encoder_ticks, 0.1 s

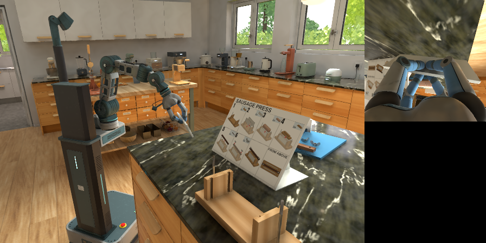R joints 127 -37 9 103 -7 38 -72, -5 -615 140, 10 -50 -86, 97 -15 20, 10, tips 0 -15 156, 15 0 155, 0 14 155, -15 0 155. Torso joints 583. Base. Camera -1158 -1132 553, 87 39 -32, 40 -92 -3
3493,1626,2146,3224,1969,2479,1223,10,0,-15,156,15,0,155,0,14,155,-15,0,155,583,0,0,2048

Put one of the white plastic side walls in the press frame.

3493,1626,2146,3223,1968,2479,1224,0,1,2,146,-13,0,136,2,-14,136,14,0,136,584,-65,-3,2105
